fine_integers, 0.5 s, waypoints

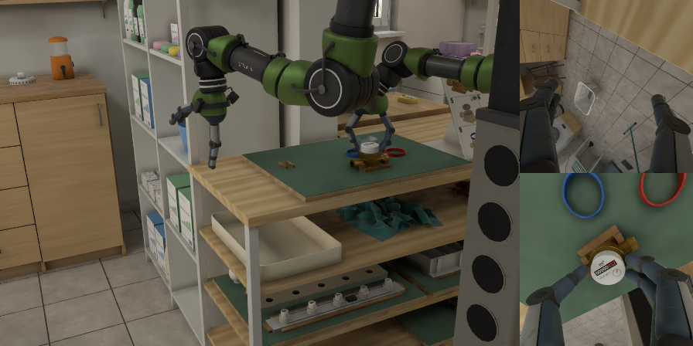R 471 -87 935, 0 0 -100, -51 -86 0, 52, tips 0 -35 145, 12 35 147, -12 34 146. L 515 385 1011, 53 19 -83, -78 -26 -56, 126, tips 0 75 145, 12 -74 147, -12 -74 147. Base. Camera -651 786 1360, 85 -41 -34, -45 -89 -3
47077,-8723,93515,30270,-8263,5,5180,0,-3463,14498,1151,3466,14675,-1151,3387,14642,51497,38548,101052,-21164,15242,-4529,12610,0,7518,14543,1152,-7407,14654,-1151,-7407,14654,0,0,0

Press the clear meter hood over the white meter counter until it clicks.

48957,-10134,96243,30298,-8130,-11,6110,0,-3963,14498,1152,3866,14675,-1152,3887,14642,51480,38550,101053,-21163,15245,-4516,12610,0,7519,14543,1152,-7410,14652,-1151,-7410,14652,-3,5,-2
